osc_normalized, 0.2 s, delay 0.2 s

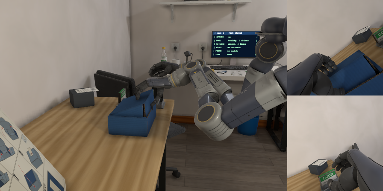R 581 -413 965, 78 43 -45, 60 -70 37, 30, tips 15 24 124, 21 69 125, 4 69 126, -13 70 122, -28 72 109. L 576 -141 911, 48 -1 -88, -88 1 -48, 53, tips 15 -13 125, 21 -81 125, 4 -81 125, -13 -79 121, -27 -81 109. Base. Camera 391 929 1238, 17 -95 -27, -98 -17 -1

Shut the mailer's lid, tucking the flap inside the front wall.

[0.139, -0.049, -0.006, -0.335, -0.041, 0.200, 0.37, 0.000, 0.000, 0.000, 0.000, 0.000, 0.000, 0.000, 0.000, 0.000, 0.000, 0.000, 0.000, 0.000, 0.000, 0.000, -0.055, -0.001, -0.057, 0.003, 0.242, 0.002, 0.17, 0.001, 0.010, -0.002, 0.000, -0.003, 0.001, 0.000, 0.004, -0.001, 0.000, -0.014, 0.000, 0.000, -0.017, 0.000, 0.000, 0.000, 0.000]
